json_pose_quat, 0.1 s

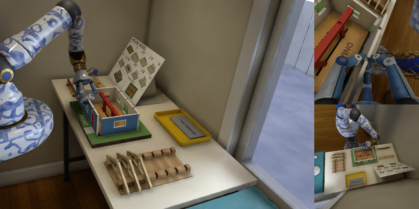R 416 207 97, 3 -67 -74, -100 -2 -3, 3, tips 0 -12 146, 5 6 143, -5 6 144. Base. Camera 43 -1010 764, 47 76 -46, 88 -46 13
{"arm": {"position": [0.416, 0.207, 0.097], "rotation": [0.244, 0.661, -0.658, 0.266], "gripper": 0.003, "thumb": [0.000, -0.012, 0.146], "index": [0.005, 0.006, 0.143], "middle": [-0.005, 0.006, 0.144]}, "base": [0.000, 0.000, 0.000]}

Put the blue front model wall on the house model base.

{"arm": {"position": [0.427, 0.208, 0.095], "rotation": [0.238, 0.663, -0.660, 0.260], "gripper": 0.009, "thumb": [0.000, 0.008, 0.134], "index": [-0.012, -0.007, 0.129], "middle": [0.013, -0.008, 0.128]}}
